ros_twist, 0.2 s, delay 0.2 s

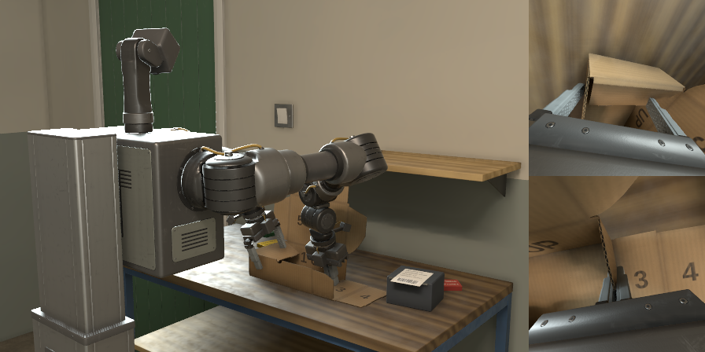R 608 -115 17, 35 1 -94, 3 -100 0, 3. L 563 82 64, 32 -18 -93, 95 6 31, 110. Base. Camera -758 -1097 598, 73 66 -17, 67 -74 -1

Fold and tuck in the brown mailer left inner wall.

right_twist: {linear: {x: 0.000, y: 0.000, z: 0.000}, angular: {x: 0.00, y: 0.00, z: 0.00}}
right_gripper: {position: 0.003}
left_twist: {linear: {x: -0.022, y: 0.086, z: -0.021}, angular: {x: 0.33, y: -0.09, z: -1.10}}
left_gripper: {position: 0.110}
cmd_vel: {linear: {x: 0.000, y: 0.000}, angular: {z: 0.00}}
